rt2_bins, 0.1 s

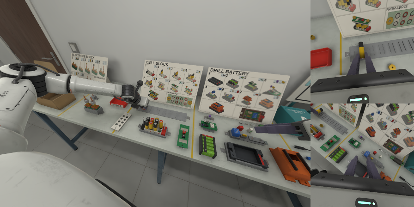R 557 -226 182, 45 36 -82, 63 -77 0, 36. L 580 348 43, 56 9 -82, 15 -99 -1, 20. Base. Head 27 40. Camera 146 39 515, 68 35 -64, 46 -89 0

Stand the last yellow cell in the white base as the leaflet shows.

0 128 128 128 128 128 128 184 128 128 142 135 128 120 255 128 128 128 128 128
